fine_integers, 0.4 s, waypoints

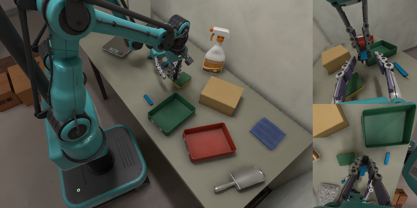R 499 -39 894, 0 0 -100, -100 0 0, 17. L 499 3 871, -1 -97 -26, -100 1 0, 59. Camera 160 -622 1583, 23 54 -81, 92 -40 -1
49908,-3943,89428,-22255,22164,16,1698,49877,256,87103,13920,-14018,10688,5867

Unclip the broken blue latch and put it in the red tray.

49868,-3938,89446,-22260,22144,20,0,49876,-246,86935,13962,-14090,10665,1864
